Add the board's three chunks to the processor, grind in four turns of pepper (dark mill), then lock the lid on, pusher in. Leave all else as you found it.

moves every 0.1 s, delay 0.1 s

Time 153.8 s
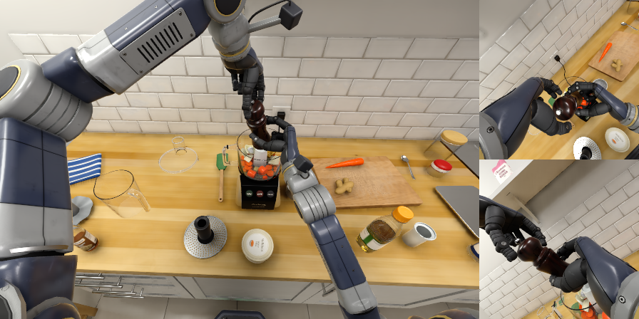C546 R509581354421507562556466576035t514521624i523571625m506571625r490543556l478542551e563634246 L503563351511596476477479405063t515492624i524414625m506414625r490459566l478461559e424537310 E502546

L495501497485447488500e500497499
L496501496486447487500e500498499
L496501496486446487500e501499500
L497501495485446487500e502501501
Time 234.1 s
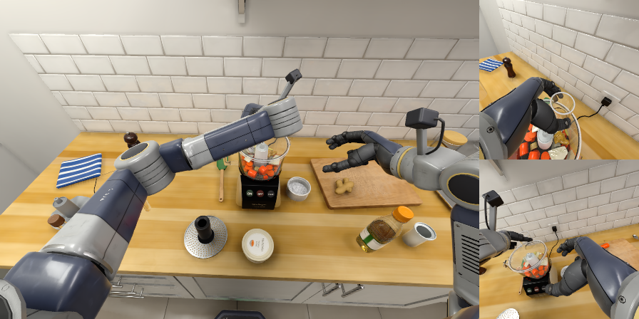C546 R559583331433567531541499591075t515502624i523591626m506591625r490540566l478539559e611613253 L524592380538573557583501444046t516484625i524424625m506423624r490457556l478458551e456578317 E502546

hold
hold
hold
hold
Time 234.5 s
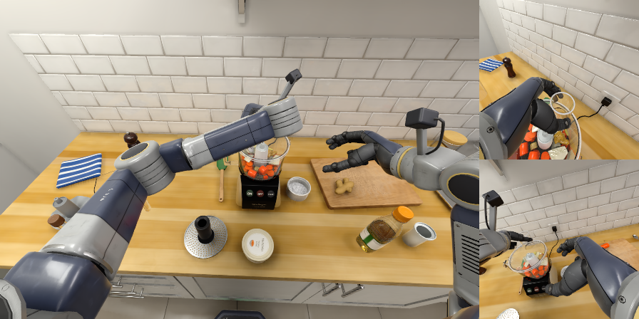C546 R559583331433567531541499591075t515502624i523591626m506591625r490540566l478539559e611613253 L524592380538573557583501444046t516484625i524424625m506423624r490457556l478458551e456578316 E502546

Lt489471492m501515497
hold
hold
hold
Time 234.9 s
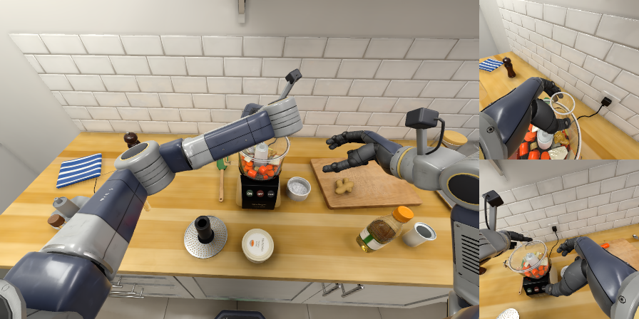C546 R559583331433567531541499591075t515502624i523591626m506591625r490540566l478539559e611613253 L524592380538573557583501444046t516484625i524424625m506423624r490457556l478458551e456578316 E502546

hold
hold
hold
L506502498500504500500
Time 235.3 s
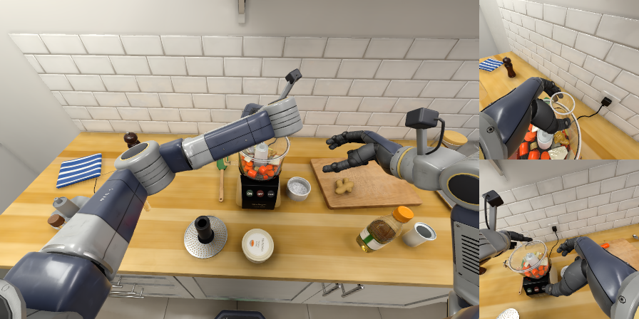C546 R559583331433567531541499591075t515502624i523591626m506591625r490540566l478539559e611613253 L524592380538573557583501444046t516484625i524424625m506423624r490457556l478458551e456578316 E502546

L506501498500503500500
L505499498500501500500
L505497498500500500500
L505496498500500500500
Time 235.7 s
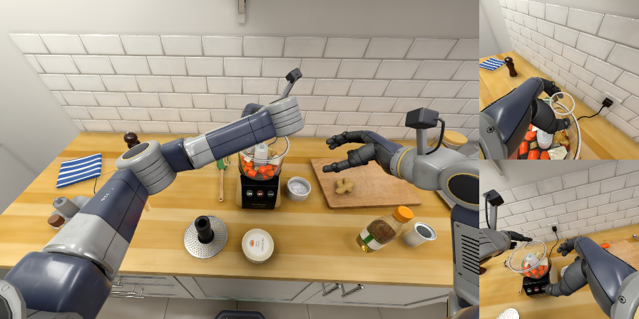C546 R559583331433567531541499591075t515502624i523591626m506591625r490540566l478539559e611613253 L524592380536573557584500446046t515484625i524424625m506423624r490457556l478458551e457578316 E502546

L504494498501499500500
L503493497501499500500
L502492497501499500500
Lt494473493m501517496
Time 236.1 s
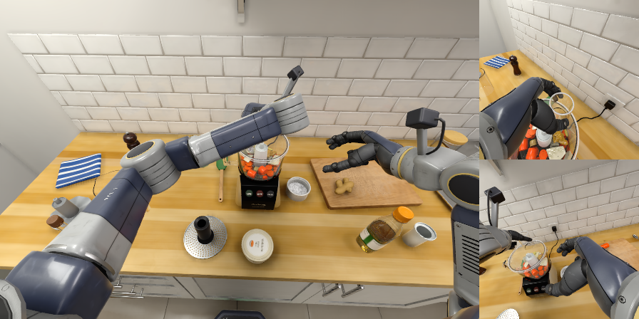C546 R550582329432567531541500591075t515502624i523591626m506591625r490540566l478539559e602612251 L515591378533574559587499452046t512484624i524424625m506422625r490457556l478458551e451576314 E502546

hold
hold
hold
Lt497473493i498516497
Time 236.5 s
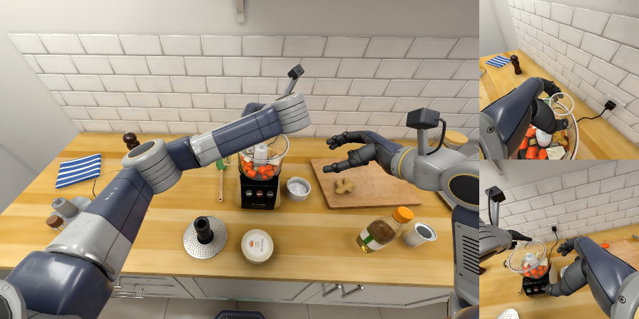C546 R553580331432567531541500591075t515502624i523591626m506591625r490540566l478539559e604610253 L517589379533574559588499452046t511484624i524424625m506422625r490457556l478458551e453574316 E502546

hold
hold
L500493497
hold
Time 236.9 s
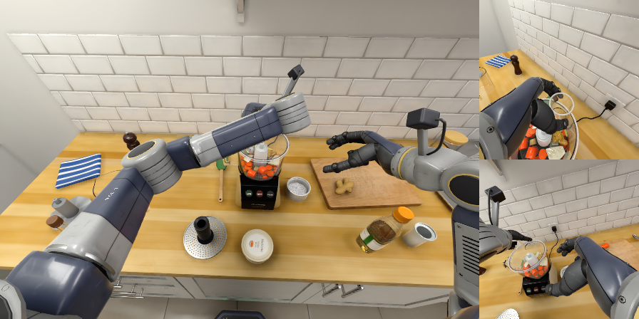C546 R553580331432567531541500591075t515502624i523591626m506591625r490540566l478539559e604610253 L517589379533574559588499452046t511484624i524424625m506422625r490457556l478458551e453574316 E502546

Lt498473493
hold
hold
Lt499472493
